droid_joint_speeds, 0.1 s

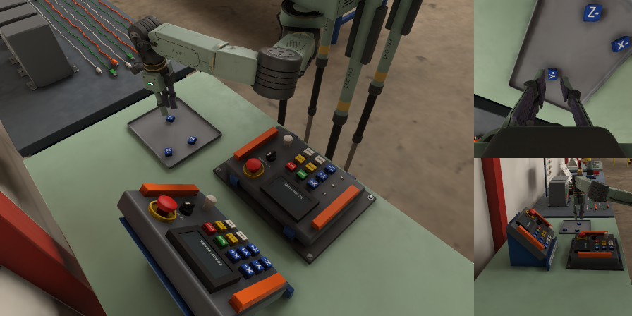R joints -36 108 84 112 71 89 -15, 635 -173 61, 0 0 -100, 88 47 0, 27. Torso joints 572. Base. Camera 962 545 716, -41 -49 -77, -74 67 -3

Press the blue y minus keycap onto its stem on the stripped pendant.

[-0.03, -0.01, 0.01, 0.03, 0.01, -0.02, -0.01, 0.77, 0.000, 0.000, 0.000, 0.00]
